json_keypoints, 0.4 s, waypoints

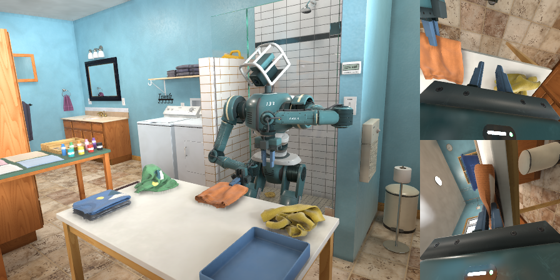R 416 -4 867, 99 0 -11, -11 1 -99, 7. L 403 191 1006, 0 0 -100, -1 100 0, 27. Base. Camera 1516 776 1382, -76 -62 -20, -63 78 -5
{"right": {"points": [296.6, -4.1, 880.4, 417.3, -4.1, 880.8, 414.4, -3.9, 853.9]}, "left": {"points": [403.0, 191.4, 1125.7, 402.5, 214.6, 1005.6, 402.9, 167.6, 1005.7]}, "base": [0.0, 0.0, 0.000]}

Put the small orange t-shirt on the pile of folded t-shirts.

{"right": {"points": [332.9, -8.8, 1019.7, 441.8, -8.2, 967.4, 427.3, -8.0, 944.3]}}
